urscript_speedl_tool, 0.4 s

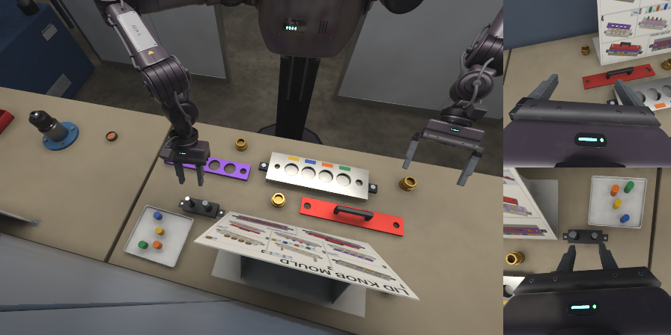R -197 630 298, -6 91 -42, -99 0 13, 44. L 426 572 279, -30 60 -74, -88 14 46, 110. Base. Camera 767, -4 88 47, 100 4 0

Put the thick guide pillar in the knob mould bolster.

speedl(in_tool([0.053, -0.084, 0.094, -0.03, -0.11, 0.07]), a=5) # right
rq_move(153) # right
speedl(in_tool([-0.087, -0.078, -0.005, 0.39, -0.28, -0.54]), a=5) # left
rq_move(0) # left
set_base([0.000, 0.000, 0.000])
